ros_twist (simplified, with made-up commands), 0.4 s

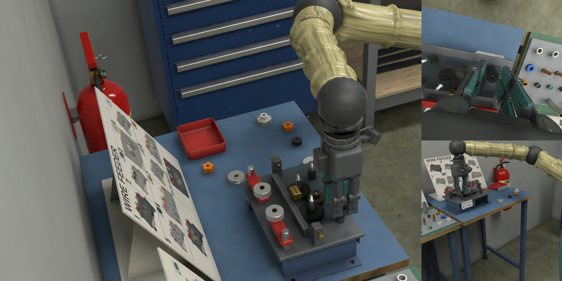R 774 -79 130, 0 0 -100, 37 93 0, 32. Camera 1400 611 1009, -37 -70 -61, -84 53 -11

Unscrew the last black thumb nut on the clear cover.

twist: {linear: {x: 0.001, y: -0.001, z: 0.000}, angular: {x: 0.00, y: 0.00, z: -1.95}}
gripper: {position: 0.032}
